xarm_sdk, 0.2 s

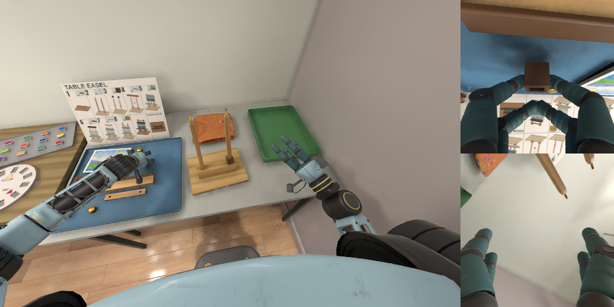R 406 -242 250, 91 40 14, -37 61 70, 112, tips 19 -66 131, 19 66 131, -19 66 131, -19 -66 131. L 593 319 48, 69 9 -72, -13 99 0, 22, tips 19 19 130, 19 -19 130, -19 -5 126, -19 5 126. Base. Camera 124 -12 637, 58 -10 -81, -17 -99 0
right.set_servo_cartesian([405.6, -241.5, 249.9, 78.9, 44.7, 105.9])
right.set_gripper_position(850)
right.move_thumb(18.6, -65.9, 131.1)
right.move_index(18.6, 65.8, 131.2)
right.move_middle(-18.6, 65.8, 131.2)
right.move_ring(-18.6, -65.8, 131.2)
left.set_servo_cartesian([593.2, 319.3, 47.6, 179.6, 44.1, -173.1])
left.set_gripper_position(165)
left.move_thumb(19.0, 18.7, 129.6)
left.move_index(18.6, -19.3, 130.5)
left.move_middle(-18.6, -5.2, 126.1)
left.move_ring(-18.6, 5.2, 126.2)
base.move(0.0, 0.0, 0.0)

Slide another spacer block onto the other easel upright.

right.set_servo_cartesian([405.5, -241.7, 249.9, 78.9, 44.7, 105.9])
right.move_thumb(18.6, -65.8, 131.2)
right.move_index(18.6, 65.7, 131.2)
right.move_middle(-18.6, 65.7, 131.2)
right.move_ring(-18.6, -65.7, 131.2)
left.set_servo_cartesian([593.4, 303.8, 84.0, 179.5, 42.2, -177.4])
left.set_gripper_position(49)
left.move_thumb(18.5, -1.9, 121.1)
left.move_index(18.6, 14.3, 113.0)
left.move_middle(-18.6, 11.8, 116.1)
left.move_ring(-18.6, -12.4, 115.6)
base.move(0.1, 0.0, 0.0)
